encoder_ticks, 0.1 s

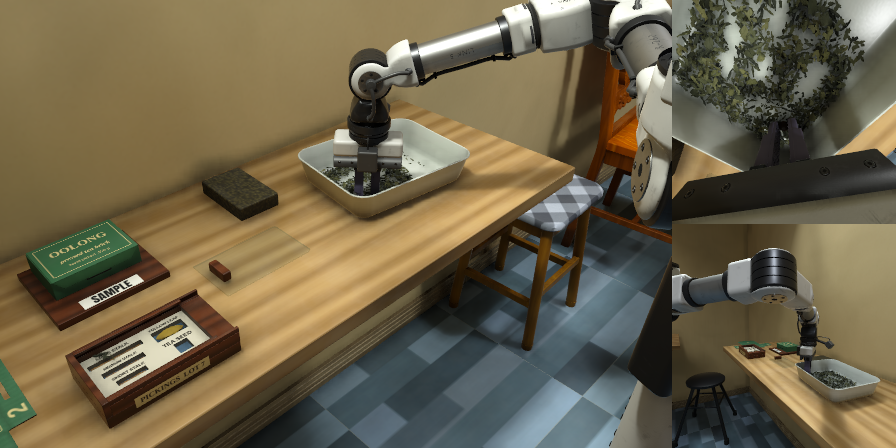R joints 39 100 -106 104 -84 72 93, 729 90 801, 0 0 -100, -51 -86 0, 13. Torso joints 595. Base. Camera -69 535 1375, 74 -36 -57, -44 -90 -1
2494,3189,844,3230,1097,2868,3102,13,595,0,0,2048

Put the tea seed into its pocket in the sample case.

2498,3199,856,3233,1110,2877,3100,11,595,0,0,2048
